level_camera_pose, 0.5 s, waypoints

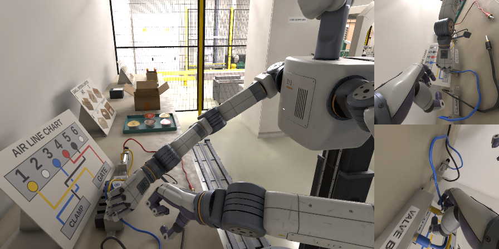R -232 456 542, -92 38 -4, 8 7 -99, 20, tips 17 23 106, 17 72 108, 6 43 74, -10 40 66, -21 40 59. L -72 382 405, -67 75 0, 43 38 -82, 19, tips 17 -23 106, 17 -71 107, 6 -44 74, -10 -40 66, -22 -39 60. Base. Camera 525, 0 35 94, 100 1 0
R442614386408538496508507401020t500500500i500500500m500500500r500500500l500500500 L482595351433575500543538418019t500500500i500500500m500500500r500500500l500500500 B500500500

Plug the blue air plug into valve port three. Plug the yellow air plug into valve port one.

R459599388412547499500499400020i500498500 L485599358445584504559541430019l501500499
